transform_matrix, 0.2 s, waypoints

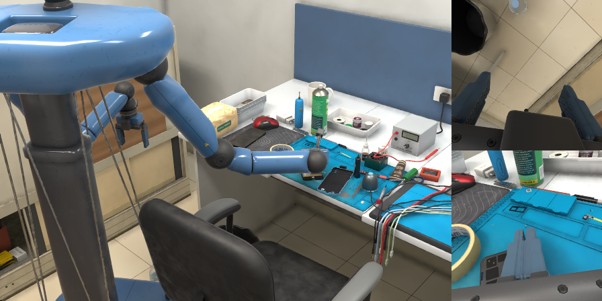R 442 -679 778, 93 6 -37, 7 -100 0, 3. L 457 20 770, 2 -3 -100, 13 99 -3, 94. Base. Camera -1325 -737 1774, 85 19 -49, 19 -98 -4
right matrix: 0.371 0.068 0.926 0.442 0.029 -0.998 0.061 -0.679 0.928 0.004 -0.372 0.778; gripper: 0.003
left matrix: -0.991 0.128 0.024 0.457 0.128 0.991 -0.031 0.020 -0.028 -0.028 -0.999 0.770; gripper: 0.094
base: 0.000 0.000 0.000

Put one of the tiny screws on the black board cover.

right matrix: 0.370 0.070 0.926 0.442 0.032 -0.998 0.062 -0.679 0.928 0.006 -0.372 0.778; gripper: 0.006
left matrix: -0.991 0.128 0.025 0.458 0.128 0.991 -0.031 0.019 -0.028 -0.028 -0.999 0.771
